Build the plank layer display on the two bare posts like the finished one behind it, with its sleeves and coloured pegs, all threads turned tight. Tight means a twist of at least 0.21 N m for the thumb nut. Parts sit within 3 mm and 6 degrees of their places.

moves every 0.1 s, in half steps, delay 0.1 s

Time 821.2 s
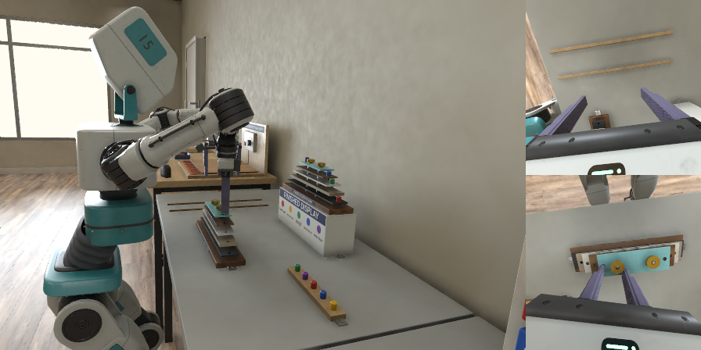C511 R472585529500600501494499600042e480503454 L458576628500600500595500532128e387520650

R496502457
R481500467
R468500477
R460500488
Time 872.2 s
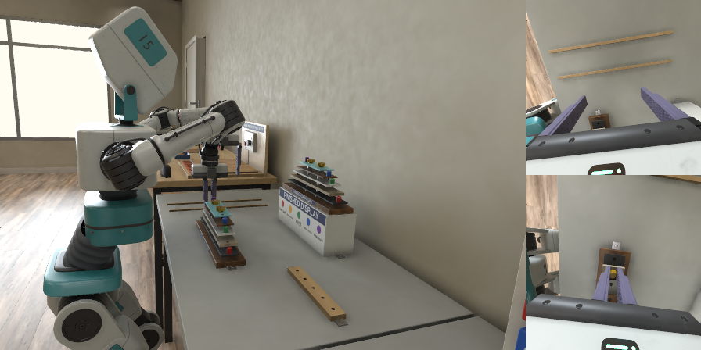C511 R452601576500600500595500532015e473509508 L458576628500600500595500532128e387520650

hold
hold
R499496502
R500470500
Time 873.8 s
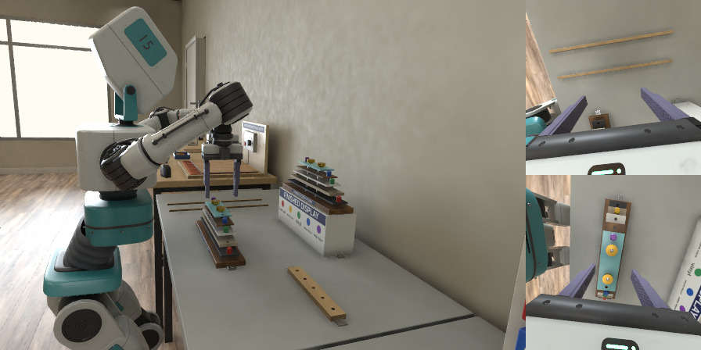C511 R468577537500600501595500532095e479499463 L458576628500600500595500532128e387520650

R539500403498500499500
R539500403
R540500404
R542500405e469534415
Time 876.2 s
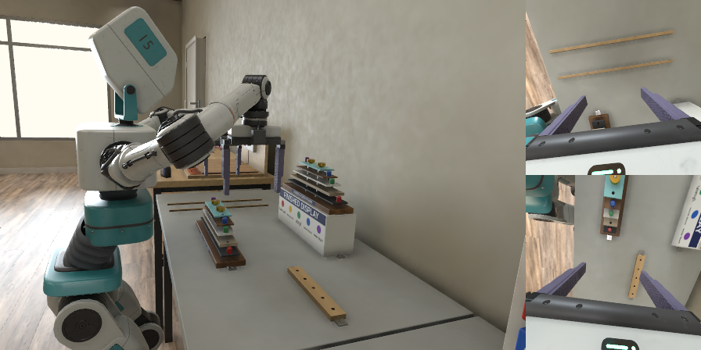C511 R493555477500600500595500532128e463517414 L458576628500600500595500532128e387520650

hold
R500500500
hold
hold
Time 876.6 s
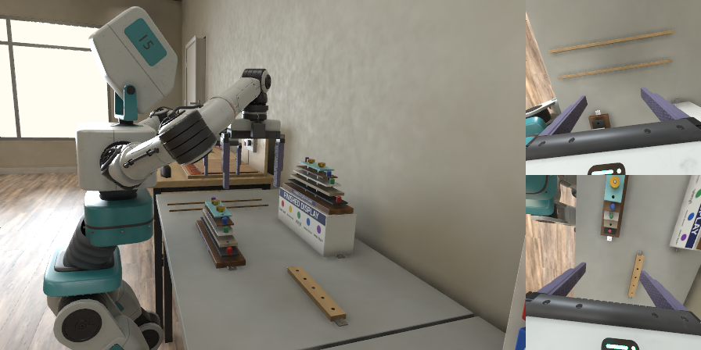C511 R493553477500600500595500532128e464515415 L458576628500600500595500532128e387520650

hold
hold
hold
hold
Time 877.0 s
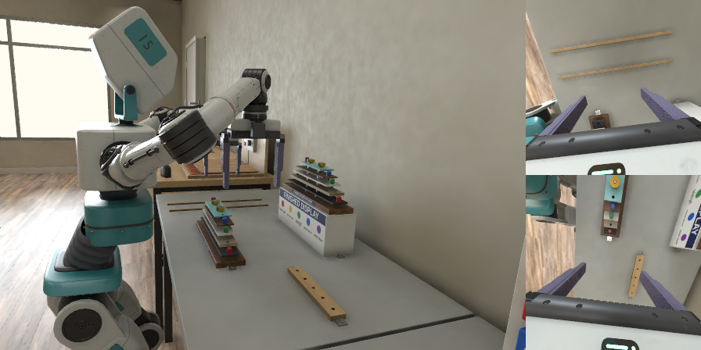C511 R493553477500600500595500532128e464515415 L458576628500600500595500532128e387520650

hold
hold
hold
hold
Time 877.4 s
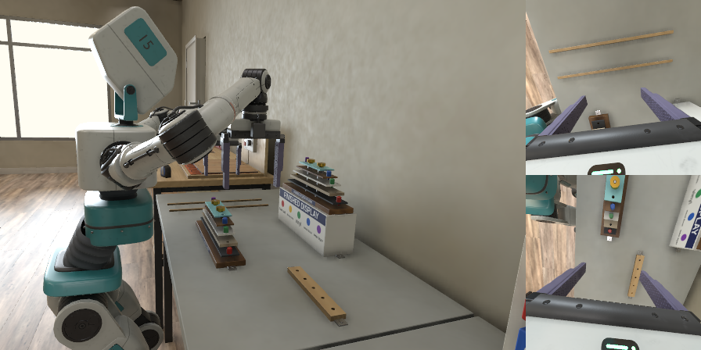C511 R493553477500600500595500532128e464515415 L458576628500600500595500532128e387520650

done
